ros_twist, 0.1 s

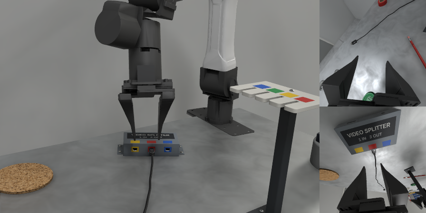R 336 -161 910, 12 36 -93, -90 43 5, 41. L 308 338 959, 68 -39 -62, -72 -48 -49, 75. Camera 641 419 1178, -47 -83 -31, -88 48 4

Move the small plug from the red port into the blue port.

right_twist: {linear: {x: -0.001, y: 0.000, z: -0.024}, angular: {x: 0.01, y: -0.03, z: 0.01}}
right_gripper: {position: 0.034}
left_twist: {linear: {x: 0.000, y: 0.000, z: 0.000}, angular: {x: 0.00, y: 0.00, z: 0.00}}
left_gripper: {position: 0.075}
